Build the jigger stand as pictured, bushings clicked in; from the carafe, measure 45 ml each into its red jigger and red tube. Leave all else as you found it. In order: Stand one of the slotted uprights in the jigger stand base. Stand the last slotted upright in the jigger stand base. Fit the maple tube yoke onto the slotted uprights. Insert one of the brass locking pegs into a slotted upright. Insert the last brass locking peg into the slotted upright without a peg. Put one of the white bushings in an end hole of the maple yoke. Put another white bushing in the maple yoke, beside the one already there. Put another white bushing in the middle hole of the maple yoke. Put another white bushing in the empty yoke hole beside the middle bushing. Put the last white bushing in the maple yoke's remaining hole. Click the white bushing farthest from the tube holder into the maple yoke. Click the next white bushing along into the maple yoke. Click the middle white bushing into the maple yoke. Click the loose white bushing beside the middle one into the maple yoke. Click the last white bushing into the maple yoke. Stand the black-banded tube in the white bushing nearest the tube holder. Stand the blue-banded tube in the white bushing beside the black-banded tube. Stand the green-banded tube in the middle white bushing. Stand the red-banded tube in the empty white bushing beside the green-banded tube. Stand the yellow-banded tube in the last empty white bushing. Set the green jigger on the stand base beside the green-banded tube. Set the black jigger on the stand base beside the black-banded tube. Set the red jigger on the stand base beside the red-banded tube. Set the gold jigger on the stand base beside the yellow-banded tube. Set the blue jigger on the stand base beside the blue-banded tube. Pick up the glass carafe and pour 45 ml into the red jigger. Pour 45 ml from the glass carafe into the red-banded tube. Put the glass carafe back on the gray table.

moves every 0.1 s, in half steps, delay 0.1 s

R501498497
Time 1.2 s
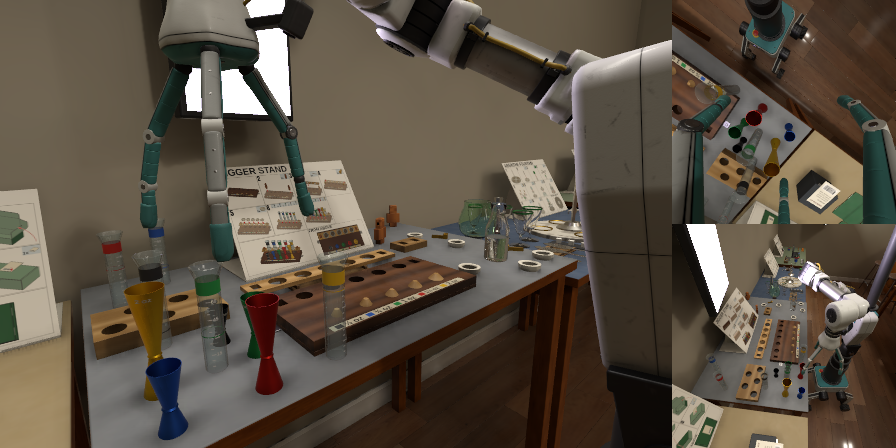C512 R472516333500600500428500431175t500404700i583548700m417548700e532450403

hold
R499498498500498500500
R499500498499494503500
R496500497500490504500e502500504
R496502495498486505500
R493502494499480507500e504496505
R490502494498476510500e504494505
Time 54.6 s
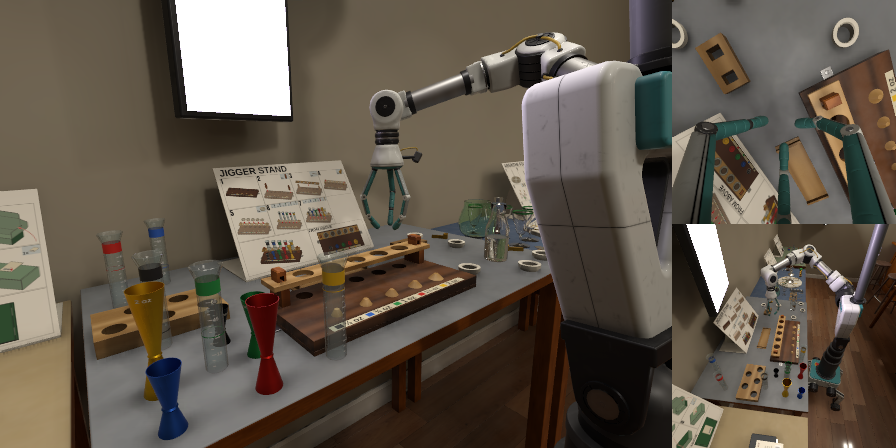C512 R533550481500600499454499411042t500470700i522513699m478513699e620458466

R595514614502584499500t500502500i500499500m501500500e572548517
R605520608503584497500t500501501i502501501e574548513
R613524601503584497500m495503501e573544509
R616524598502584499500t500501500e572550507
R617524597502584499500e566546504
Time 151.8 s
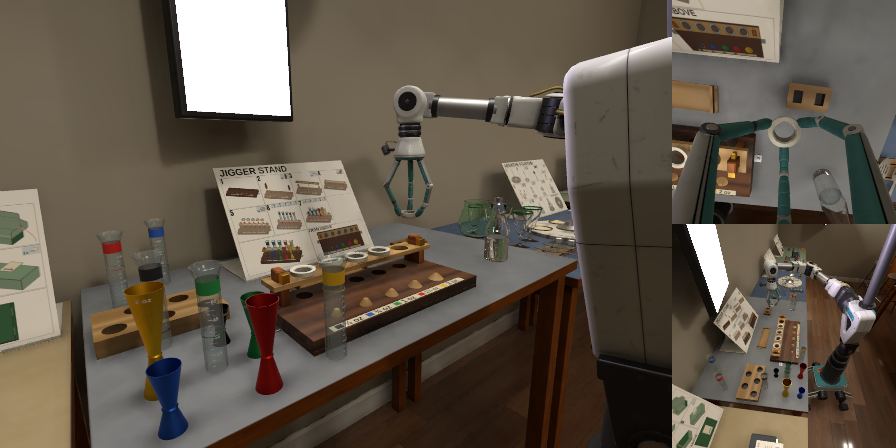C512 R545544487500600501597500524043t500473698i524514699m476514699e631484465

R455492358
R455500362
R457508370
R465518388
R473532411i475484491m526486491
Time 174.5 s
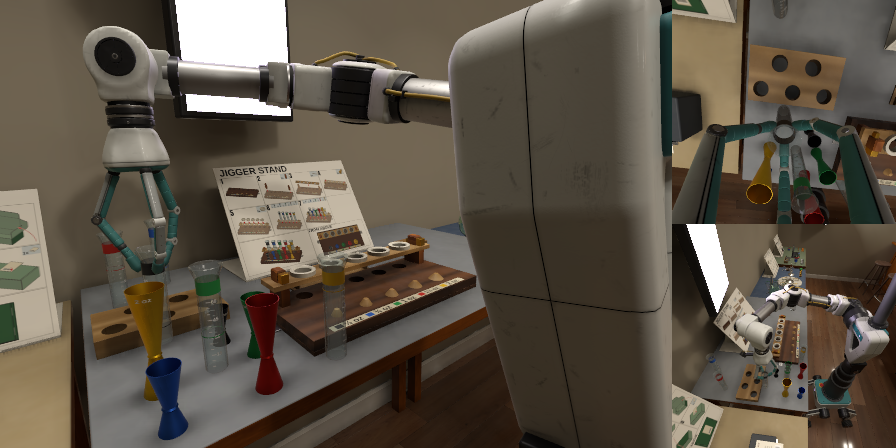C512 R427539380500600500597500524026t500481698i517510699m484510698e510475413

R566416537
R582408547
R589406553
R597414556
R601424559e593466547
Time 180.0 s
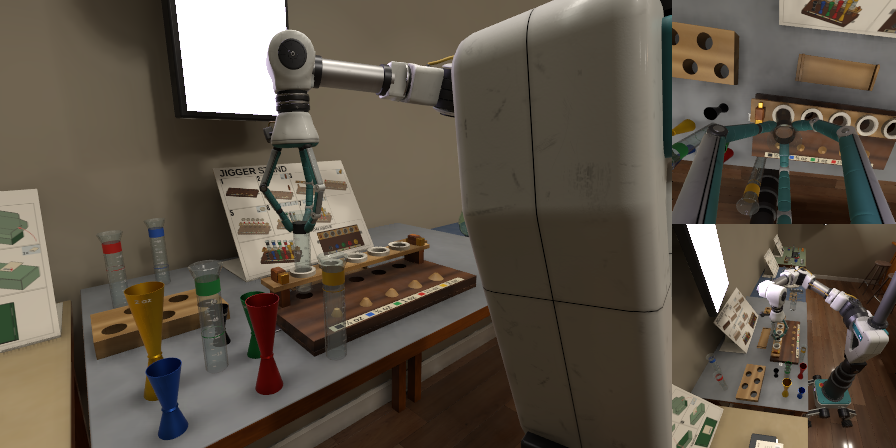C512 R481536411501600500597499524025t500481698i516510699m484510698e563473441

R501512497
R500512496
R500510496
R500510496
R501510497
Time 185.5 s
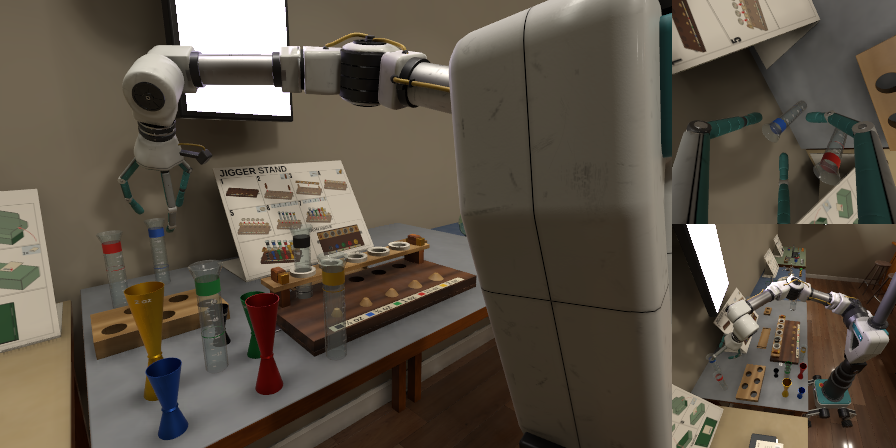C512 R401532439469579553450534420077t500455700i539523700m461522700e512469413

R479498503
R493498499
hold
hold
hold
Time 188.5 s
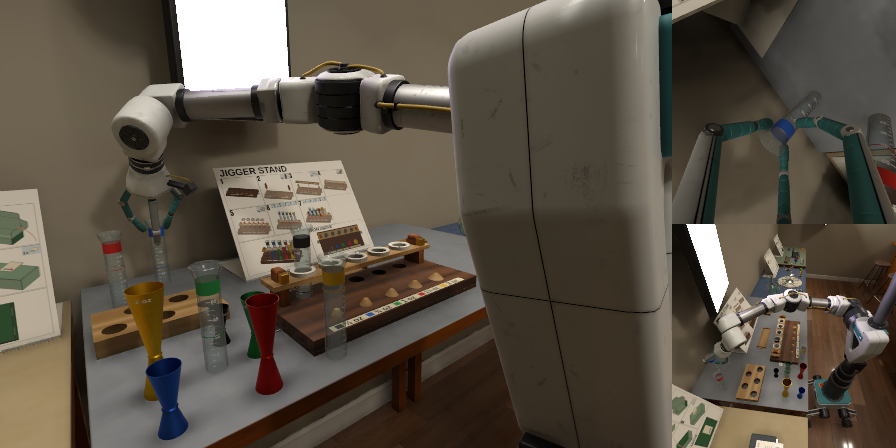C512 R392544449469577556443532424034t500478700i520512700m479512700e504480408

Rt500508497i489493496m511493496
Rt500514495i482490493m518489493
Ri486492495m516490494
R504494494t500512497i490494497m514490495
R508486489m513489495
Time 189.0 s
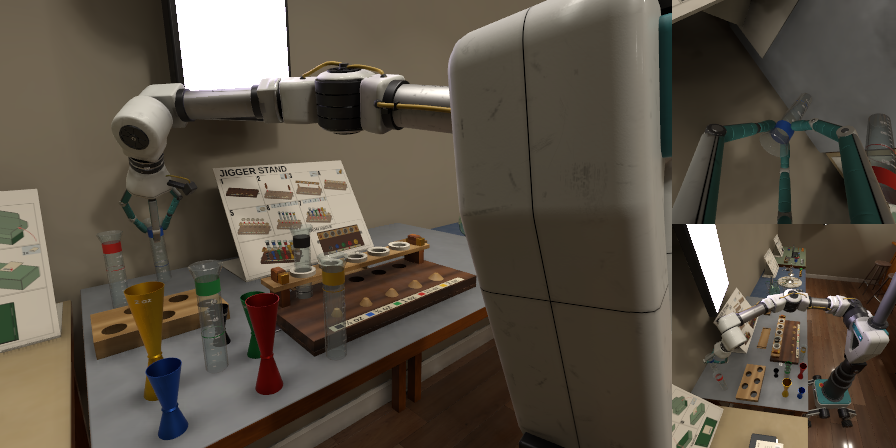C512 R392544449469577556443532424028t500479699i516510698m482512699e504480408

R521474483500496500500m513488495
R542460476499488498500
R570450469498478496500
R600444468497468493500m513487495e614442583
R622442467496460491500t500513496i488492496m515485494
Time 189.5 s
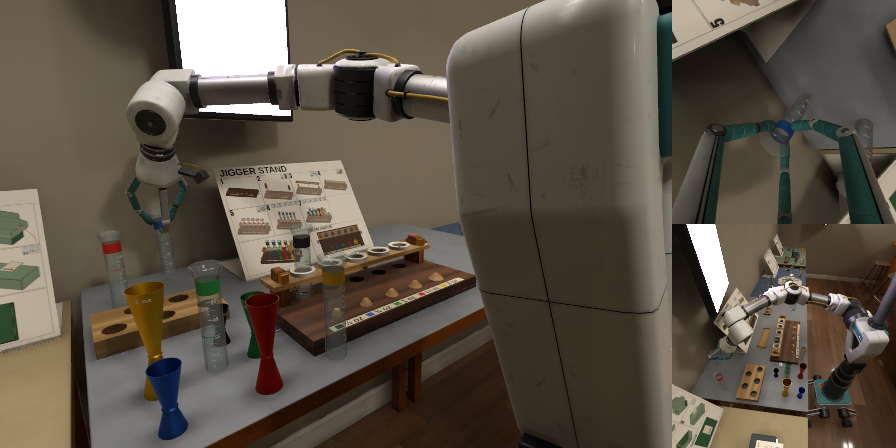C512 R402536444464577552452533418028t500479699i516510698m482512699e517471419

R636440469496454491500t500515495i486491495m517484493
R640442469495450489500t500517495i484490494m519483492
R642442473495448489500i485490494
R641446471495448489500
R641452471495448489500m519483491
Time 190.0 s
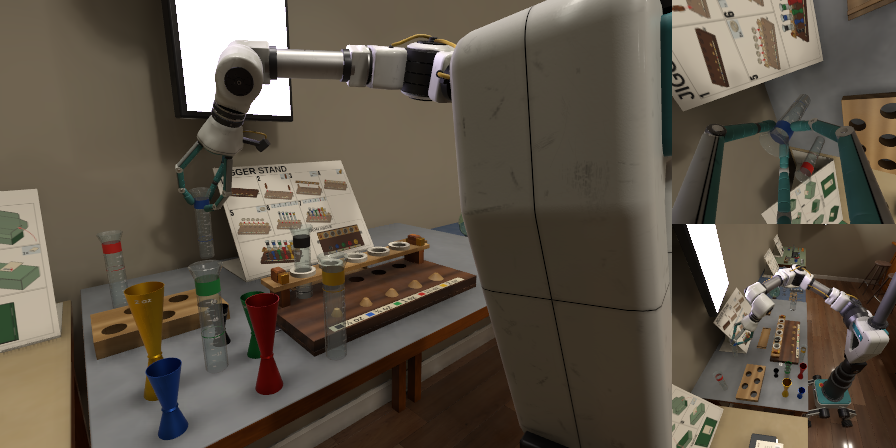C512 R431524438453581534487532406027t500479699i515509698m481511699e552464435

R643460470495448489500e653516534
R643472470495448489500
R646482471495446489500
R646490471495446489500m519482492
R646494471494444487500
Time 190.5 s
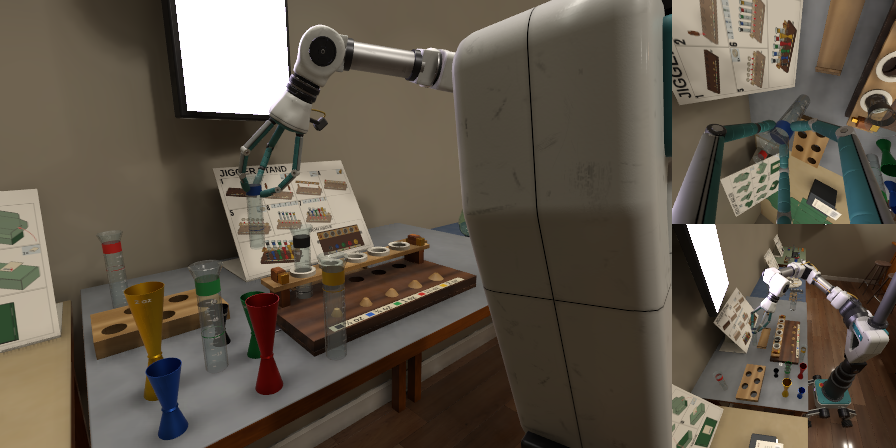C512 R463519431450585513526530408027t500479699i515509698m481511699e585470441

R645496469494444487500
R635500472495448489500i487490495m519481492
R619502475496454491500e604540482
R592506479495464494500
R561508484497476495500
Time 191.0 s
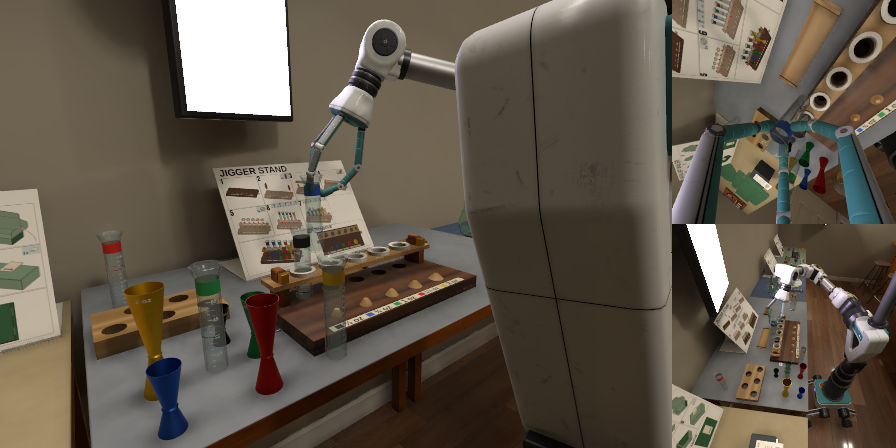C512 R491519424454589493559524423027t500479699i514509698m481510699e609479438

R535510490498486496500t499514496i492492497m516484493
R514508493t499512497i496495498m513486494
R505504496499498498500
Rt499514495i496495498
hold
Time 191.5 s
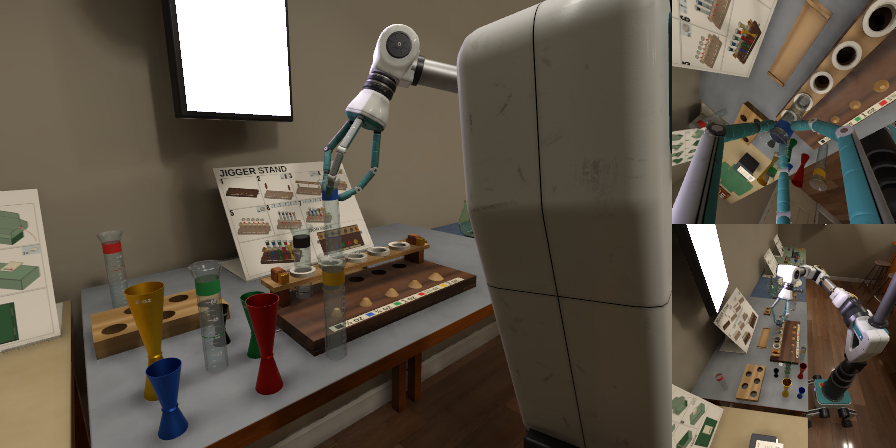C512 R496521423456589489564523427028t500479699i515509698m481510699e613481437

hold
hold
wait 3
R501498497496500502500
R504500498495500503500
R504502500493500503500
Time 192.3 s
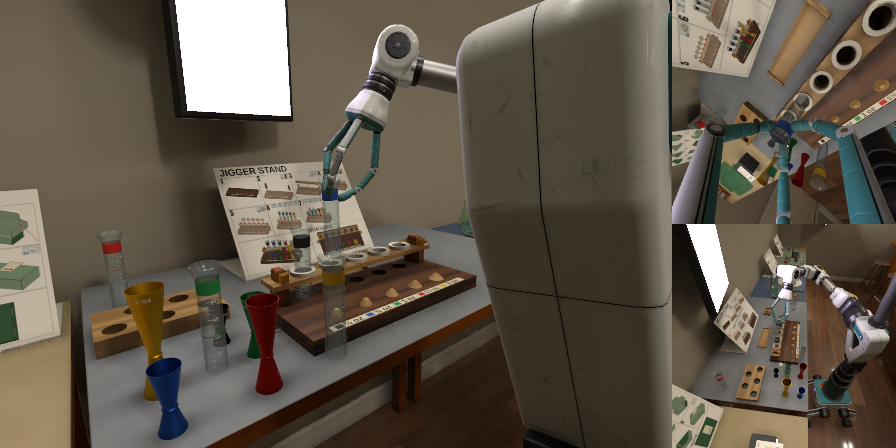C512 R496522423456589488564521426028t500479698i516509698m481510699e613482437

R506502499494500505500t499514496i496494498m514486494
R504500498495500504500
hold
hold
hold
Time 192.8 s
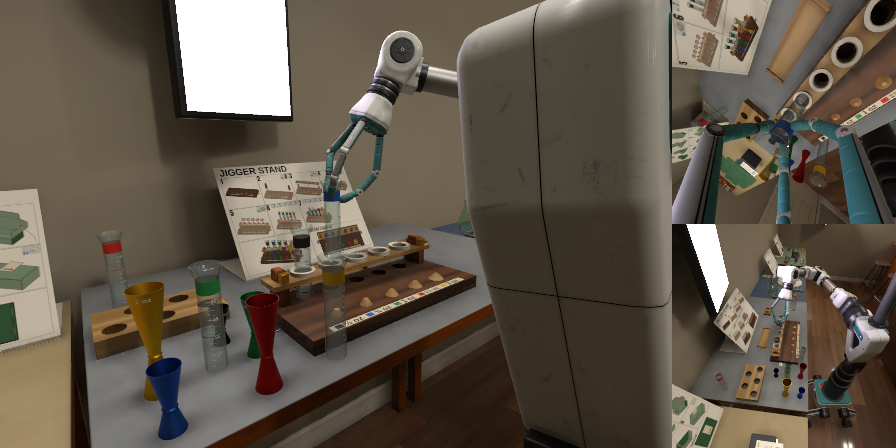C512 R497522423454587485563521426028t500479698i516509699m481511699e615483436

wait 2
R497498495
R497500493
R493500490499500498500
R492500488
R492500488
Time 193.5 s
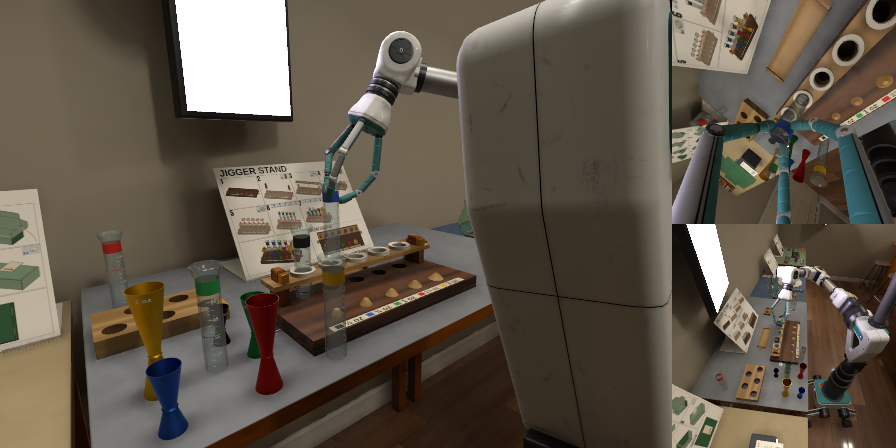C512 R496522422454588484564520426028t500479698i516509699m481511699e614483437

R492502488
R496506491
R497508495
R498510496
R501510497
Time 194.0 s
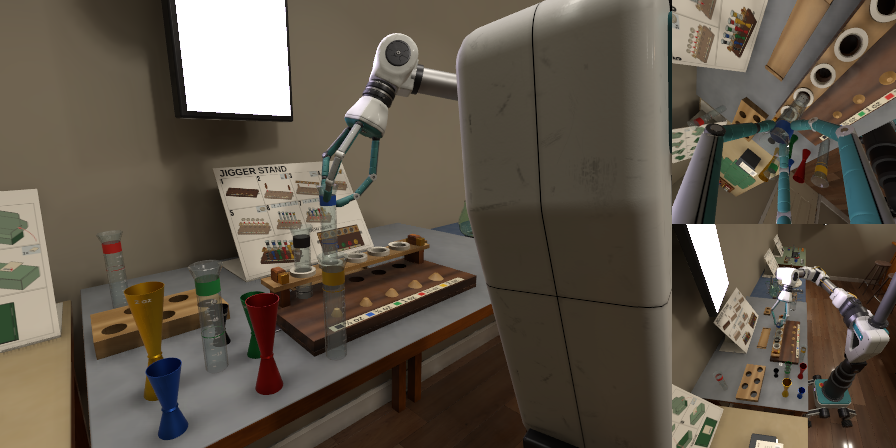C512 R495524421454588484564520425028t500479698i516509699m481511699e613483437

R501512497
R501512497
R500512496
R498512496
R498512496
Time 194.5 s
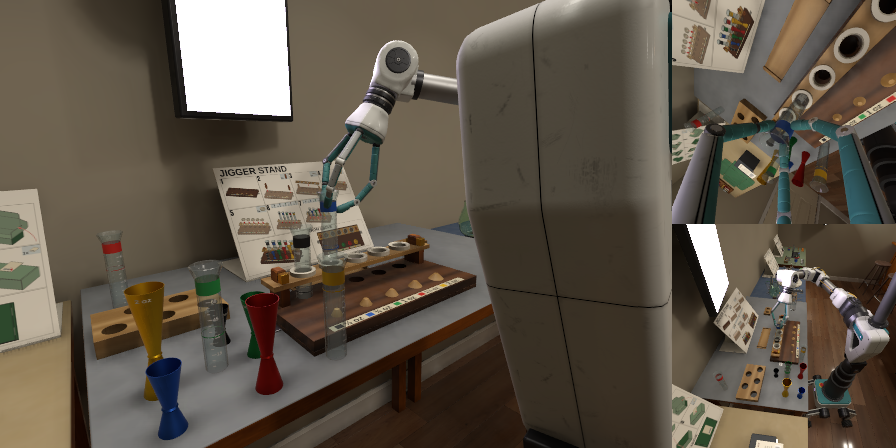C512 R495527421454588484564520425028t500479698i516508698m481511699e614484437

R500496496t499515496i493494498m516484493
R500496496t499516496m517483493
Rt499516496i493494498
Rm516483492
hold
hold
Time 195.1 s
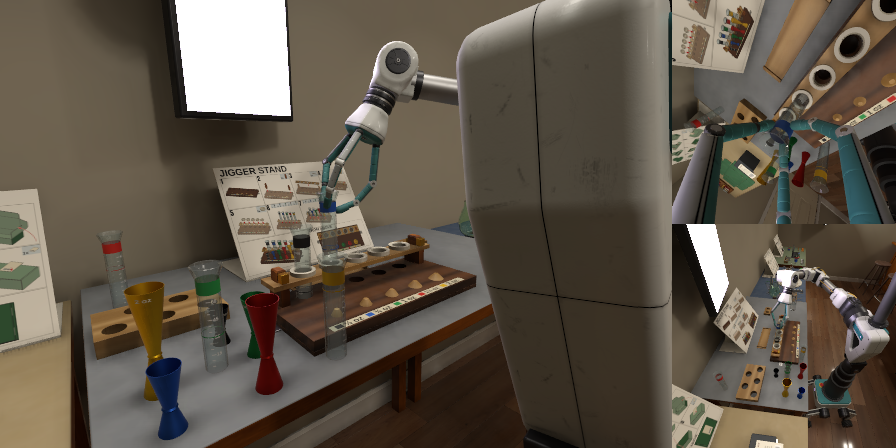C512 R495527421454588485564520425028t500478699i516508698m482510699e614485437

R498496496t499513496i496496498m513486494
R498494496
R498492496t499514496
Rt499515496
R501492497
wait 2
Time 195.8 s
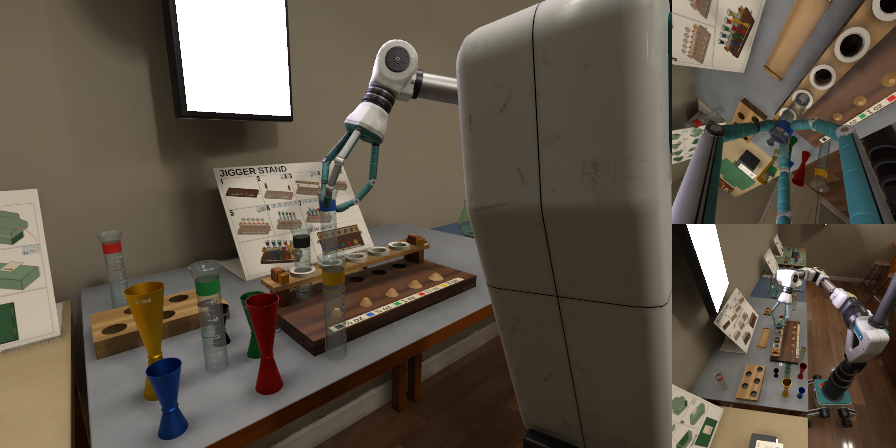C512 R495526421454588484564520426028t500478699i517508698m482511699e614484437

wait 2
R500492496
R500488496
R498482496
R498478496
R499478498
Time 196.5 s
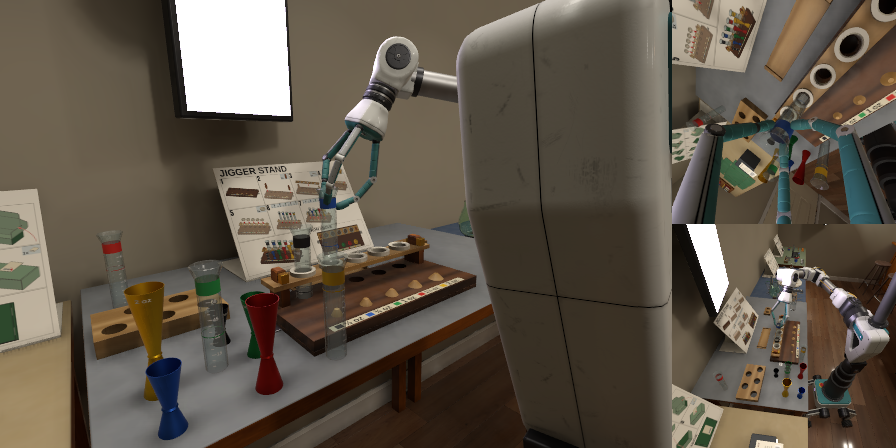C512 R495524421454588484564520425028t500478699i517508698m482510699e613484437

R501482497
hold
hold
R498496496
hold
hold
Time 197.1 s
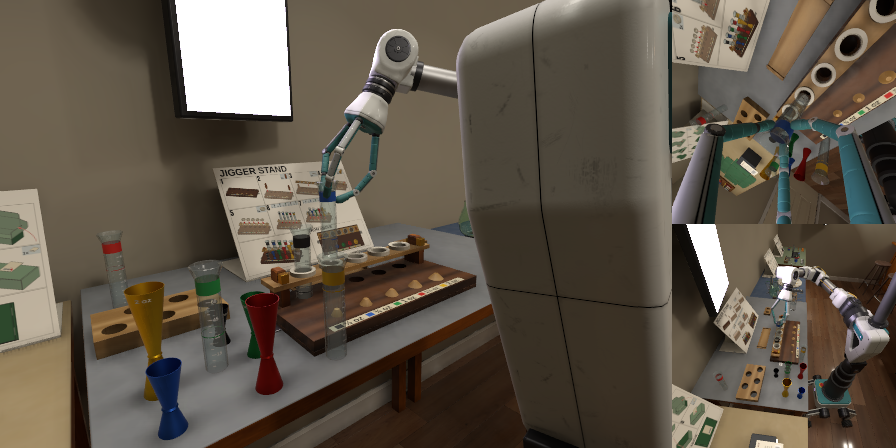C512 R495522421454588484564520425028t500478699i517508698m482510699e613483437

R504498500
R508498503
R510500506
R510500506
hold
R504498500
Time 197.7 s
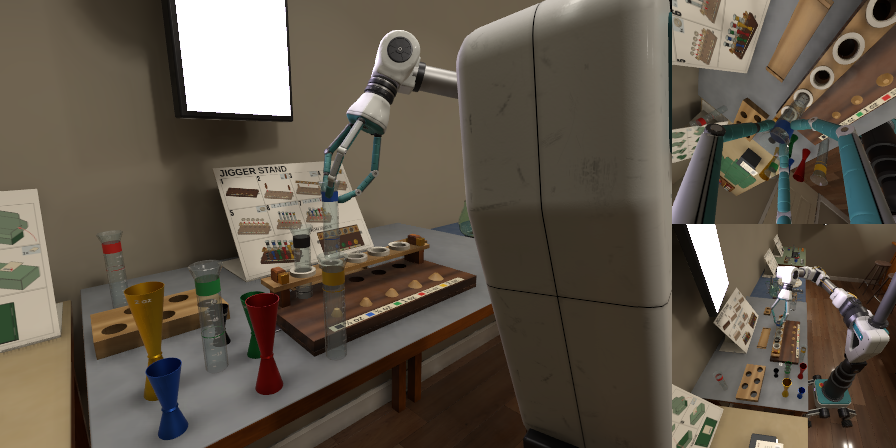C512 R496522422454588484564520425028t500478699i517508698m482510699e614484437

hold
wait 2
R501496497t499515496i496497499
R502496499
R504496500
hold
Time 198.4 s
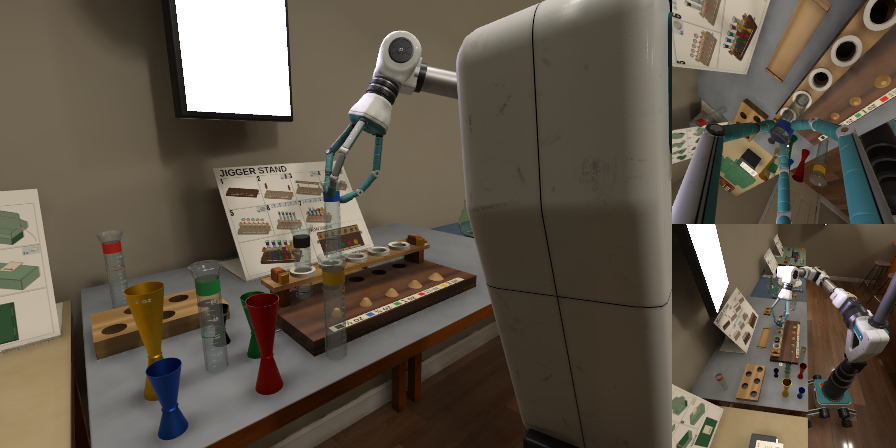C512 R497522423454588484564520425028t500479698i517509699m482511699e615484437

R502498499
R501498497
hold
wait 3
R497498495
R494498492
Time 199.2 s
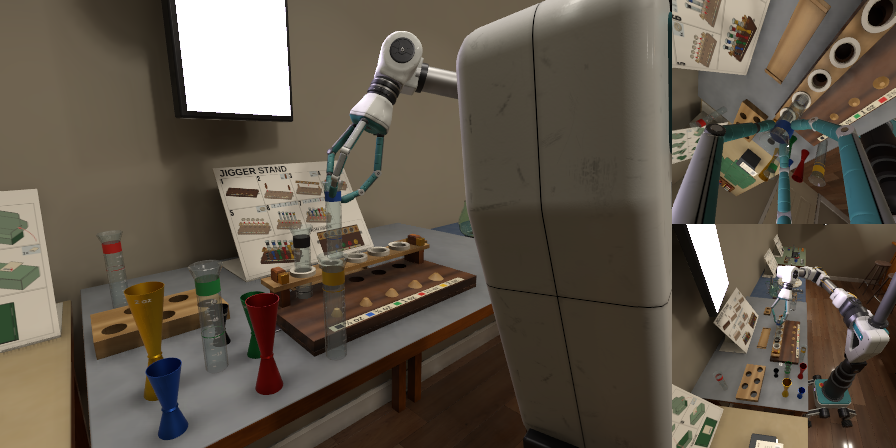C512 R497522423454588484564520425028t500479698i517509699m482511699e615484436

R490498489
R490498487502500499500
R490500487
R493500490
R496504491
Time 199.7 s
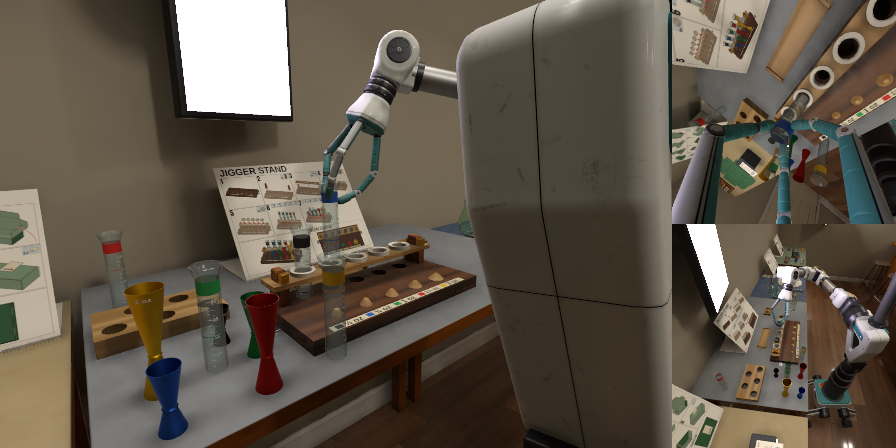C512 R495523421455588485564520426028t500479698i517509699m482511699e613483437

R497508495
R498510496
R498510496
R500510496
R500510496
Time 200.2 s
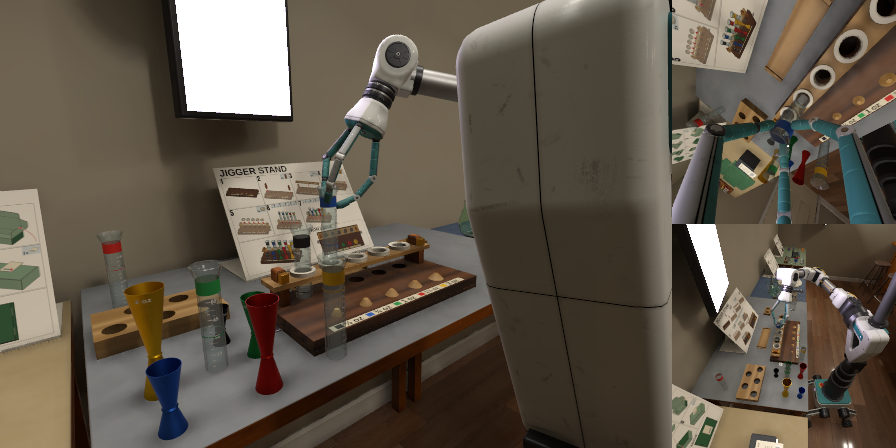C512 R495525421455588485564520426028t500479698i517509699m482511699e613484437

R501512497
R501512497
R501512497
R501512497
R500496496t499515496i494496499m514484494
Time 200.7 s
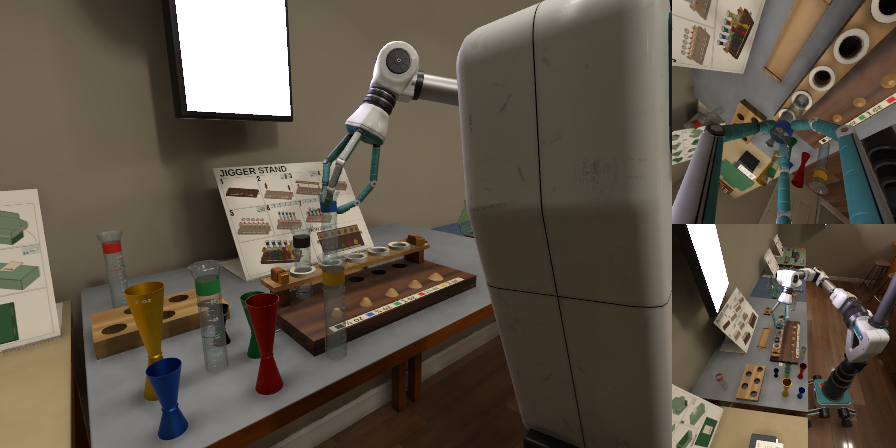C512 R495527421454588485564520426028t500478698i516508698m482510699e614485437

Rt499515495i494495498m515484493
R498496496t499515496
Rt499516496m515483493
Rt499515496
hold
Rt499514496i496497499m513485494
R498496496
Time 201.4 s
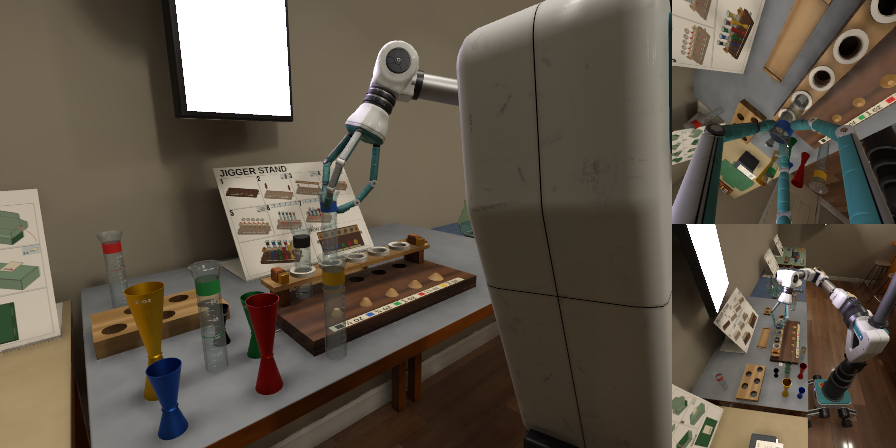C512 R495527421455588485564520426028t500478699i516508699m482510699e614485437

R498492496
R500490496
R500490496
hold
R500498496
R500502496
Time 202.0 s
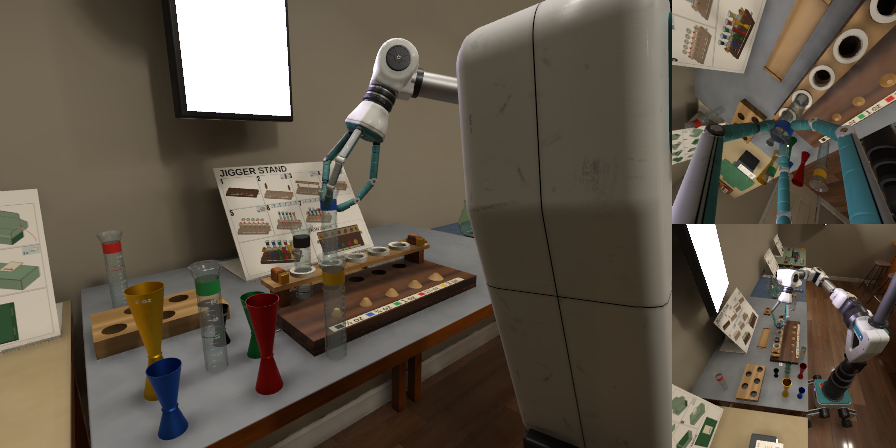C512 R495526421455588485564520426028t500478699i516509699m482510699e613485437

R500506496
R500510496
R500512496
R500512496
R500496496t499517495i493494497m516484493
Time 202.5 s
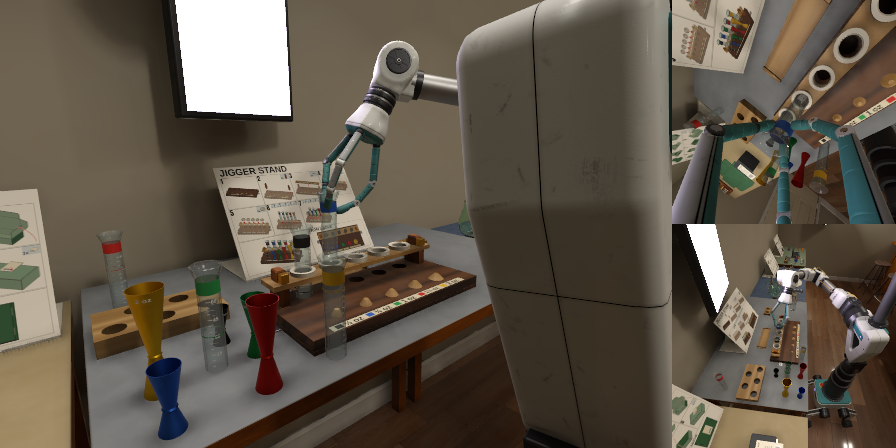C512 R495527421454588485564520426028t500478699i516508699m482510699e614485437

Rt499517495m516484493
R498496496t499516496
Rt499516496m516483493
hold
Rt499516495i494495498
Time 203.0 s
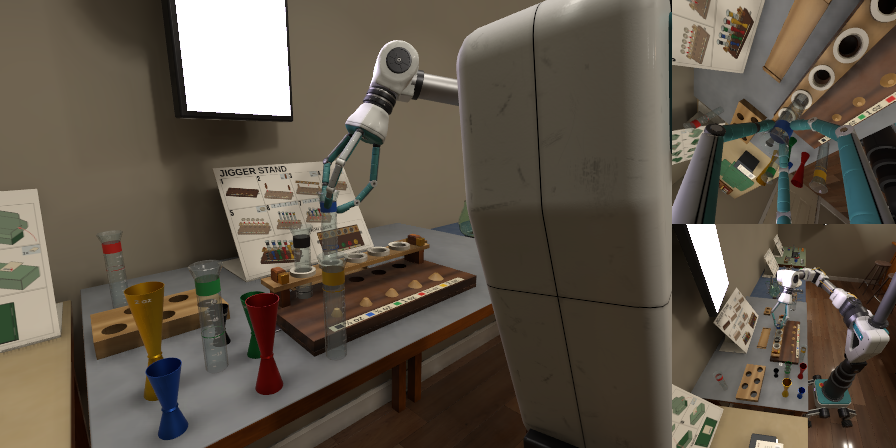C512 R495527421455588485564520426028t500478699i516508699m482510699e614485437

Rt499514496i497497499m512486494
R498494496t499514496
R499492498t499514496
R497490499t499515496
hold
R497494499
hold
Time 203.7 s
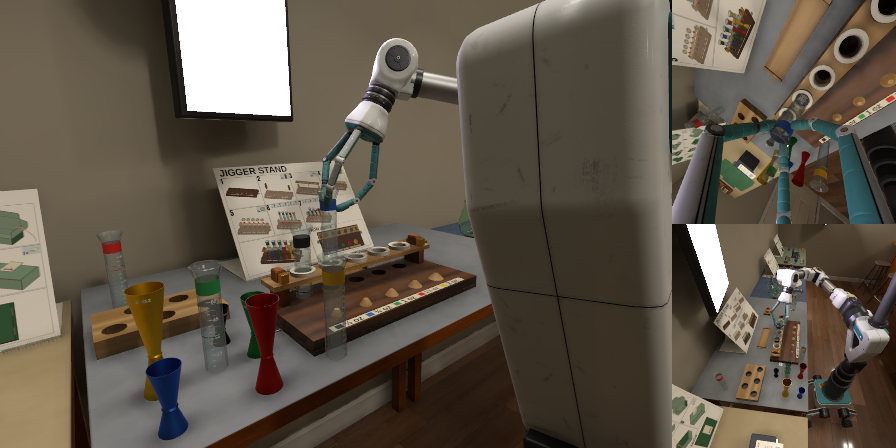C512 R495526421455588485564520426028t500478699i517508699m482510699e613485437

R500500500
R499504498
R499508498
R501510497
R501512497
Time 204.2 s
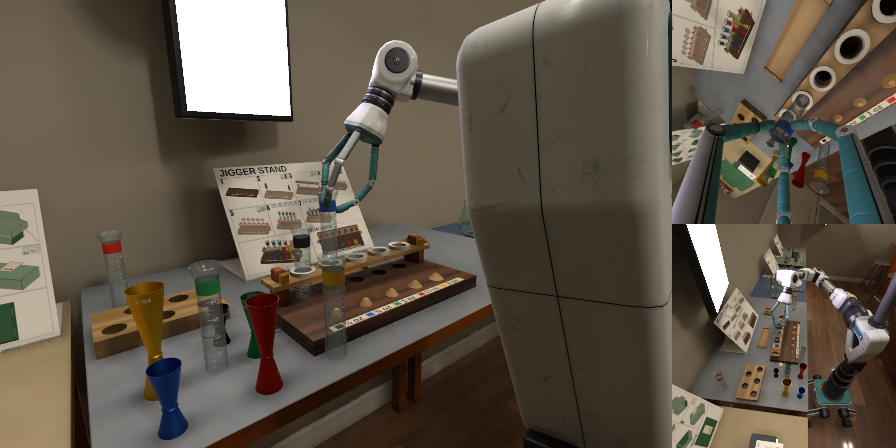C512 R495528421455588485564520426028t500478699i516508699m482510699e613485437

R501512497
R500512496
R498512496
R500512496
R500512496
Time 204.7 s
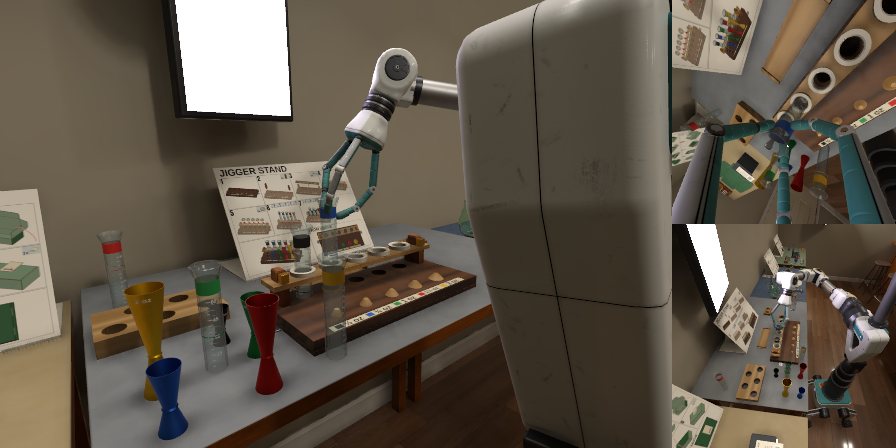C512 R495531421455588485564520426028t500478699i516508699m482510699e614487437

R500512496
R501510497
R499510498
R499512498
R500512496
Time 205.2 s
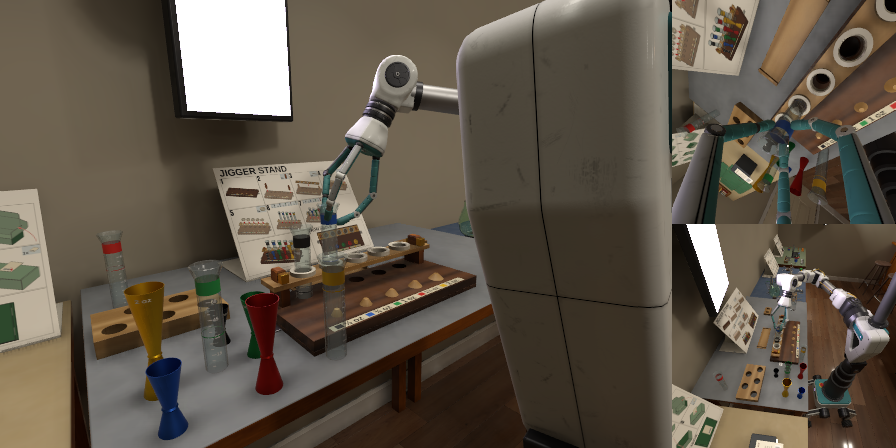C512 R495534421455588485564520426028t500478699i516508699m482510699e614488437

R500512496
R500512496
R501512497
R501512497
R501512497
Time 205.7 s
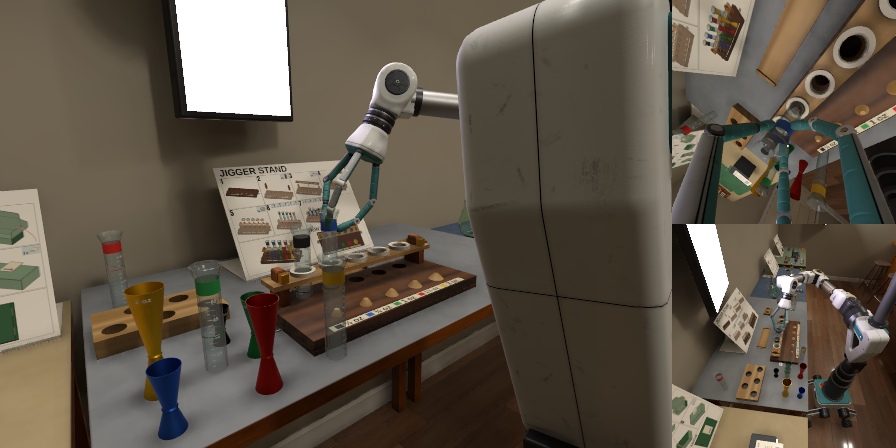C512 R495537421455588485564520426028t500478699i516508699m482510699e615489437

R500512496
R498512496
R499512498
R501512497
R501512497
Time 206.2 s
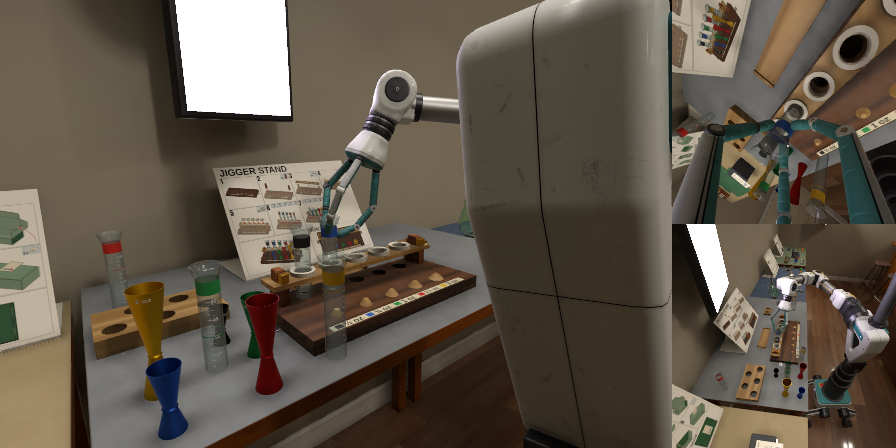C512 R495540421455588485564520426028t500478699i516508699m482510699e615490437

R500510496
R498506496
R499504498
hold
Rt499516495i495496498m514485494
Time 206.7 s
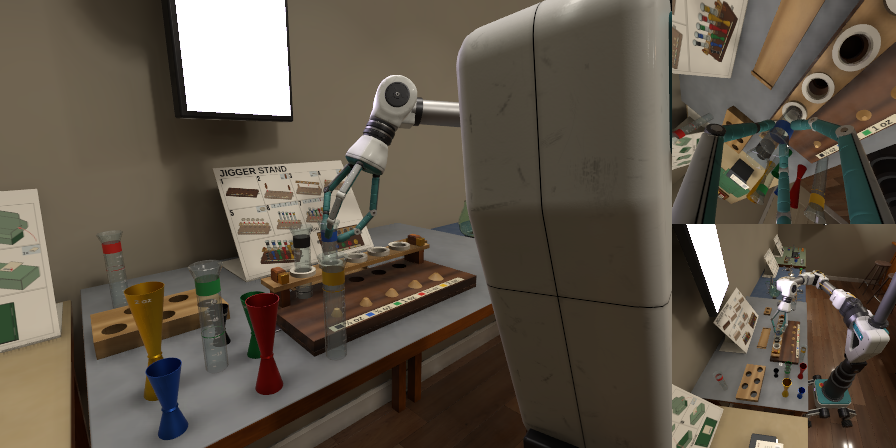C512 R495542421455588485564520426028t500478699i516508699m481510699e616490437

R498498496t499518494i492494497m517483492
Rt499519494
Rt499516495m517482492
R501498497t499515495
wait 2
Rt499511497i496496498m511488495
Rt500503500i499499500m503497499
Rt500499500i501500500m499500500
Rt500499500i501501500m499500500
Rt500498500i502501500m499501500
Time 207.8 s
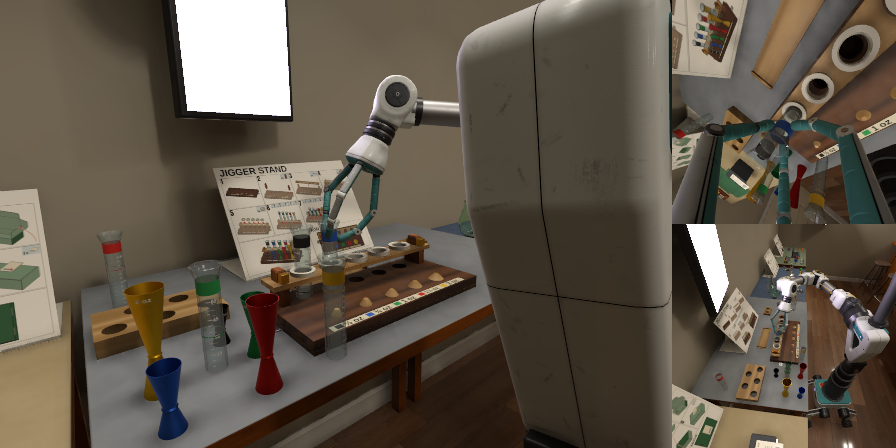C512 R495542421455588485564520426031t500476699i517509698m480512699e616490437

Rt500498500i503501500m498501500
Rt500493500i509505500m494503500
Rm494503500
Rt500496501i507504501
Rt500499501i503502501
hold
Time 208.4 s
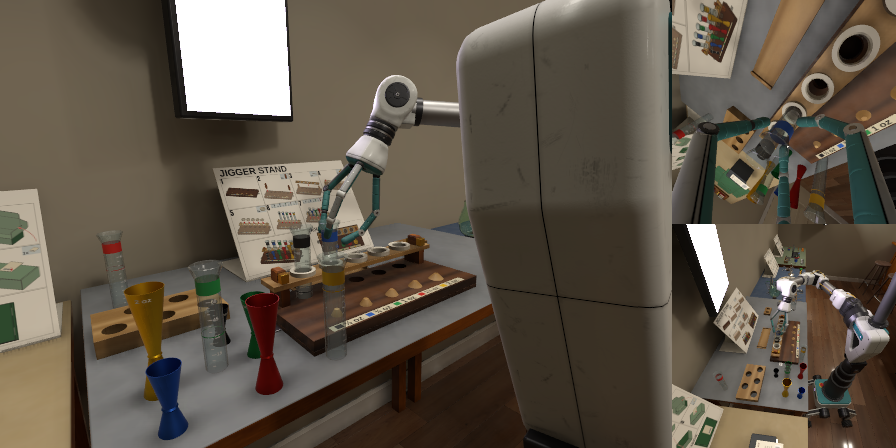C512 R495542421455588485564520426050t500469700i527515699m473516699e616490437

Rm499501500
Rt500499500i500501500
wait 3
R511498499
R523498502
R540498505
R550496507
R548498508
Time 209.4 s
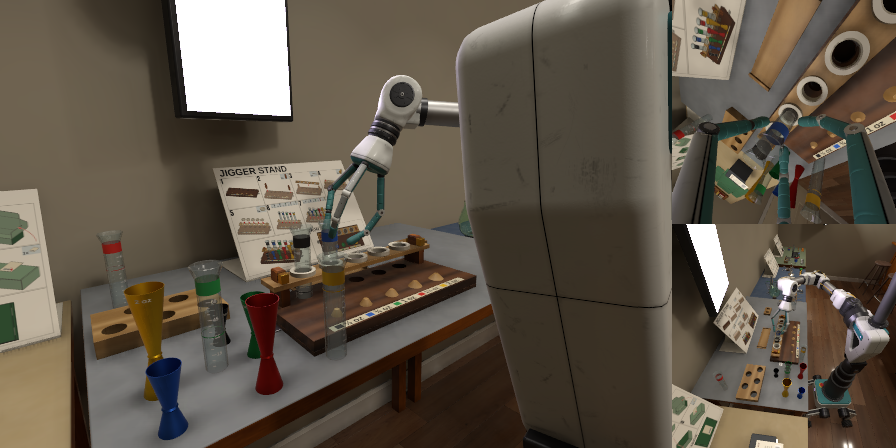C512 R500542422455588485564520426051t500468700i527516699m472516699e621491434

R539498508
R521498503
R509498500
hold
hold
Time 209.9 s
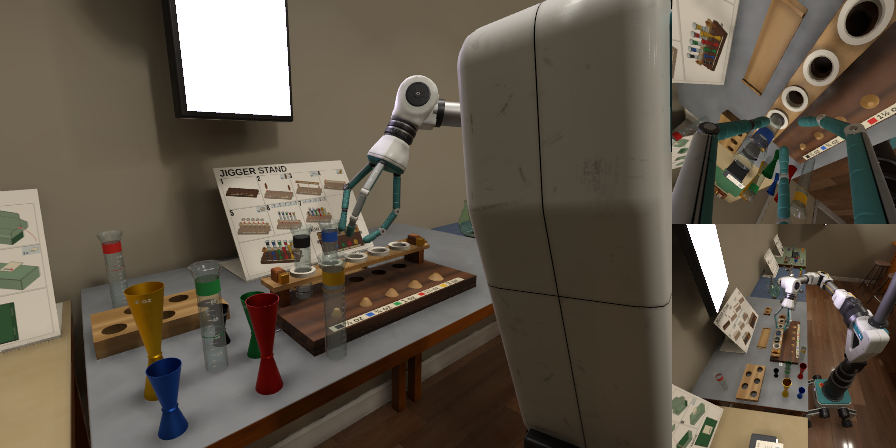C512 R506542424455588485564520426051t500468700i527516699m472516699e626492432

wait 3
R501496497
hold
hold
R499488498t500496500i505502500m496502501
R499476498
R499454498m497502500
R497438493i501501500
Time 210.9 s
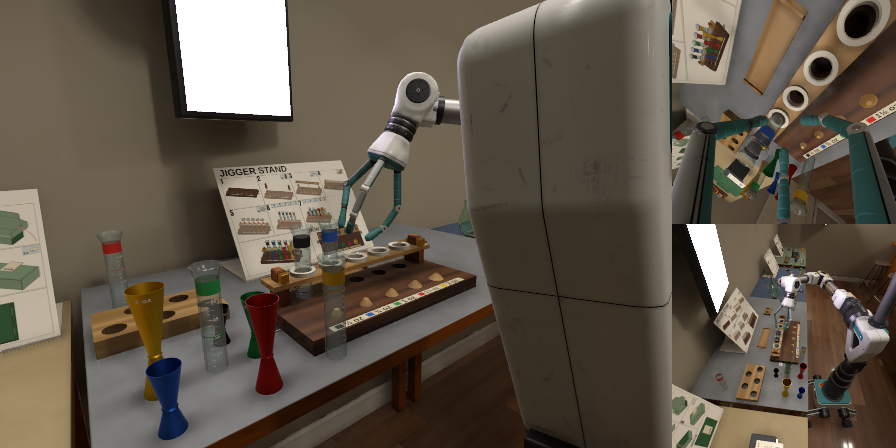C512 R506539424455588485564520426059t500464700i531518699m469518700e626492432

R487428482503498496500t500499500
R473430466504496494500
R451446443506496488500e419458534
R430464422508494483500e388446540
R413484404510492480500
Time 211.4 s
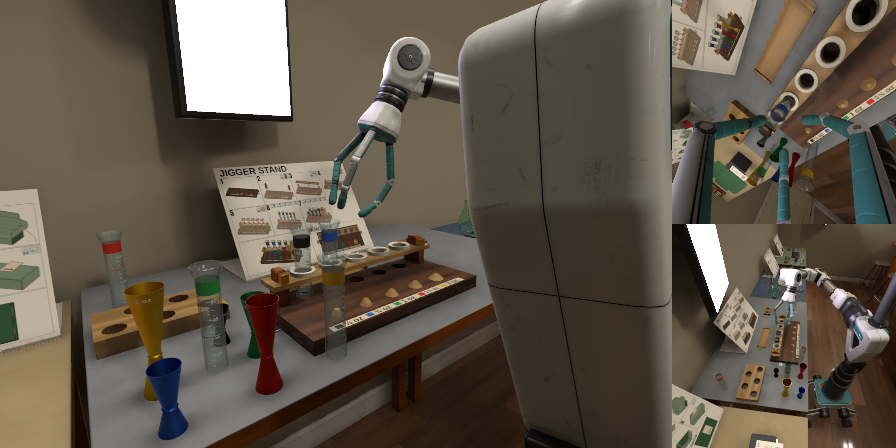C512 R499526416460591487567518428060t500464700i531518699m469518699e612484438

R402496391511492477500
R399502384511490477500
R396504383511490477500e311436498
R396504383511490477500
R398504382511490477500
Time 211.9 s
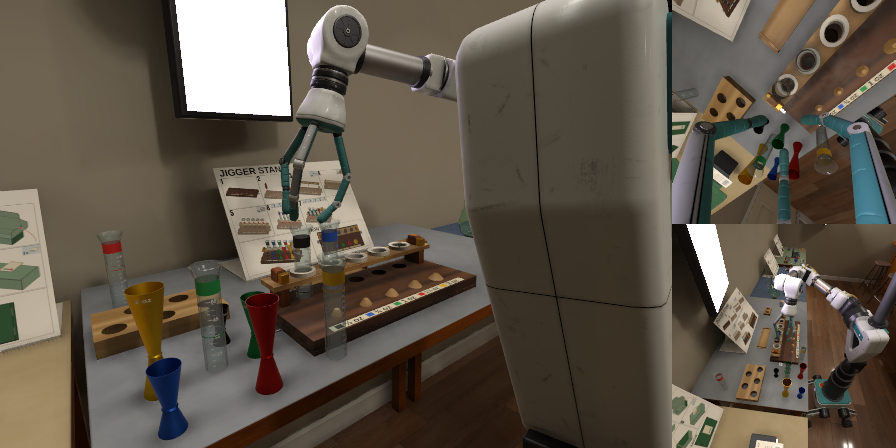C512 R478527393478597492574511434060t500464700i531518699m469518699e570469441

R398504382511490477500
R400504386509490478500
R408504395508492479500
R421504407507492481500
R440504429505494487500
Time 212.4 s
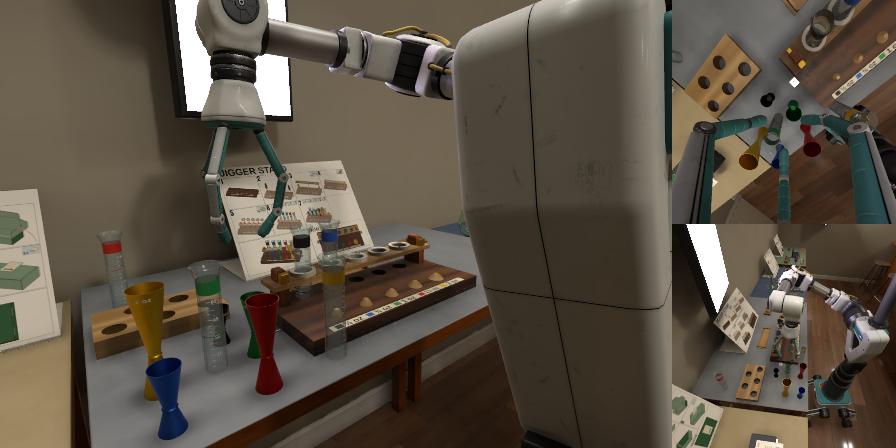C512 R458528370496600498580502440060t500464700i531518699m469518699e531462425

R460502453505496491500
R479500474
hold
hold
R501498497
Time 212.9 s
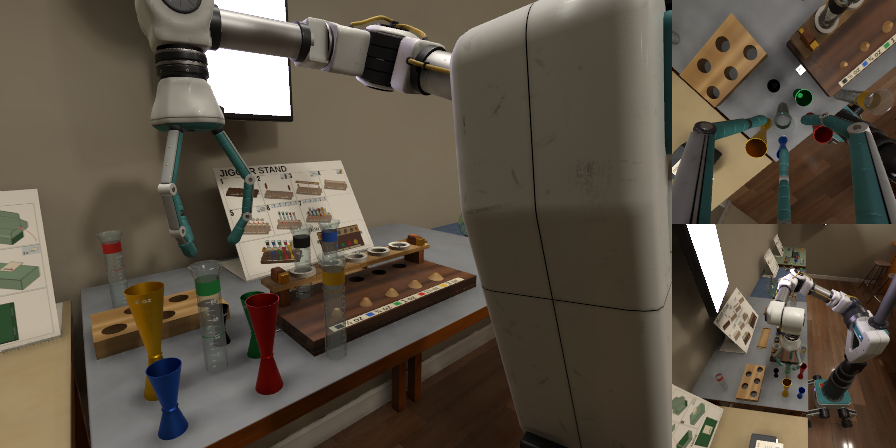C512 R453529364501600500581500441060t500464700i531518699m469518699e523461419

hold
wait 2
R498504496
R498512496
R497526495
R497538495
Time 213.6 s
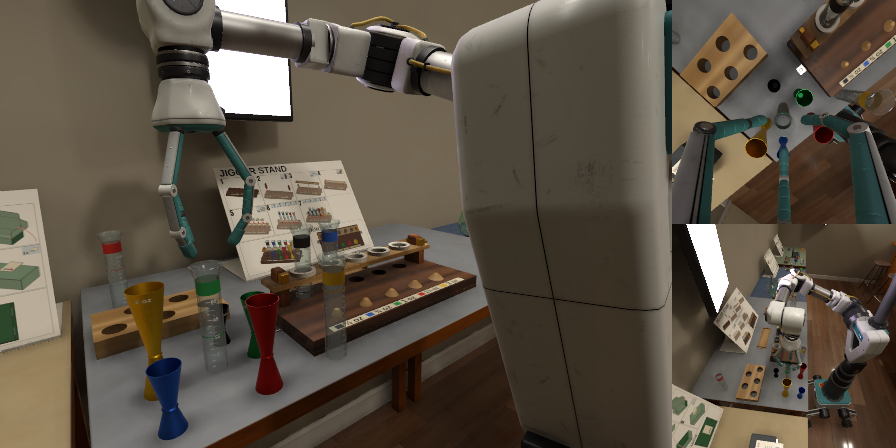C512 R453530364500600500581500441060t500464700i531518699m469518699e522462419

R498548496e495520509
R498552496e496520506
R501548497
R500538496
R501524497
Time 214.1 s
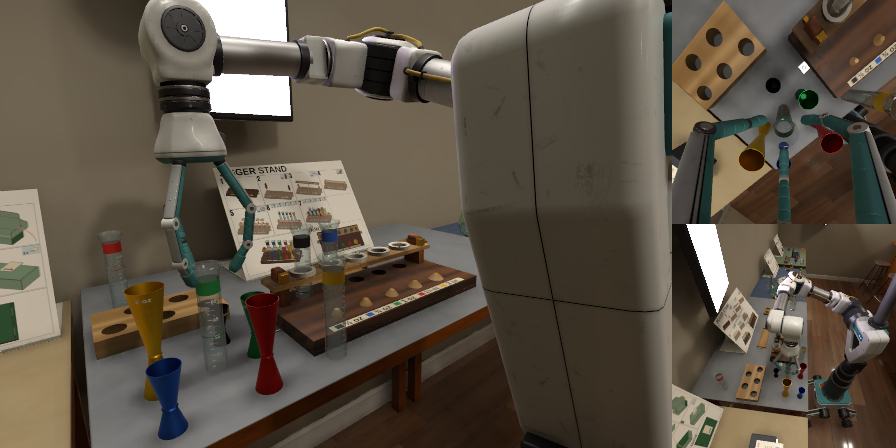C512 R453541364500600500581500441060t500464700i531518699m469518699e521466420

R501514497
hold
hold
hold
hold
hold
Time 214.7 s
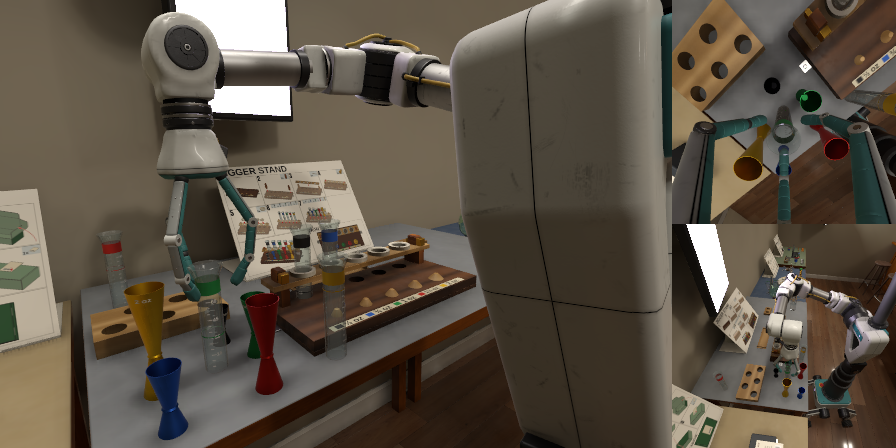C512 R453544364500600500581500441060t500464700i531518699m469518699e521467420

Rt500506500i495497500m505497500
Rt500511500i490495500m509494500
Rt500512500i490494500m510494500
Rt500512500i490494500m510494500
Rt500502500i499499500m501499500
Rt500506498i492496498m508496498
